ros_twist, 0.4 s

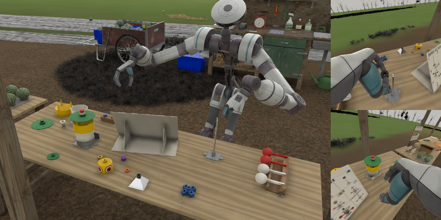R 746 -420 341, 26 26 -93, 70 -71 -1, 50, tips 21 23 153, 30 93 154, 6 93 154. L 687 307 295, 7 -43 -90, -98 -19 2, 11, tips 24 -35 133, 26 -79 135, 9 -55 81. Base. Camera 2101 914 1085, -72 -52 -45, -59 81 1

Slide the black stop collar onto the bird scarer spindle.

right_twist: {linear: {x: 0.000, y: 0.000, z: 0.000}, angular: {x: 0.00, y: 0.00, z: 0.00}}
right_gripper: {position: 0.050}
right_thumb: {thumb_x: 0.000, thumb_y: 0.000, thumb_z: 0.000}
right_index: {index_x: 0.000, index_y: 0.000, index_z: 0.000}
right_middle: {middle_x: 0.000, middle_y: 0.000, middle_z: 0.000}
left_twist: {linear: {x: 0.008, y: 0.009, z: -0.001}, angular: {x: 0.00, y: 0.00, z: 0.00}}
left_gripper: {position: 0.000}
left_thumb: {thumb_x: 0.002, thumb_y: 0.000, thumb_z: 0.000}
left_index: {index_x: 0.003, index_y: -0.001, index_z: -0.002}
left_middle: {middle_x: 0.000, middle_y: -0.002, middle_z: 0.000}
cmd_vel: {linear: {x: 0.000, y: 0.000}, angular: {z: 0.000}}
